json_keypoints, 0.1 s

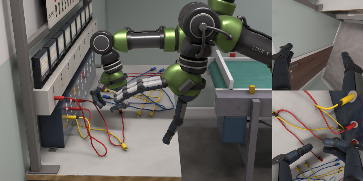R 528 -195 79, 26 -13 -96, 89 -36 29, 23, tips 0 -21 129, 12 20 130, -12 20 131. L 389 252 260, 71 7 -70, -70 -7 -71, 126, tips 0 75 145, 12 -74 147, -12 -74 147. Base. Camera 367 1064 645, 5 -93 -37, -100 -4 -2
{"right": {"points": [497.2, -179.0, 193.6, 509.2, -187.4, 72.6, 547.6, -203.0, 85.2], "thumb": [0.0, -20.8, 129.5], "index": [11.5, 19.7, 130.5], "middle": [-11.5, 19.7, 130.6]}, "left": {"points": [304.0, 243.1, 344.6, 338.1, 246.7, 208.4, 440.1, 256.8, 312.5], "thumb": [0.0, 75.2, 145.4], "index": [11.5, -74.0, 146.5], "middle": [-11.5, -74.1, 146.5]}, "base": [0.0, 0.0, 0.000]}

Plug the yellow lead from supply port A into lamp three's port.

{"right": {"points": [503.8, -156.7, 190.0, 501.9, -158.1, 68.1, 531.3, -188.7, 75.7], "thumb": [0.0, -20.6, 129.4], "index": [11.5, 20.1, 130.2], "middle": [-11.5, 20.2, 130.4]}, "left": {"points": [304.2, 243.1, 344.6, 338.2, 246.6, 208.3, 440.2, 256.7, 312.4], "index": [11.5, -74.1, 146.5]}}
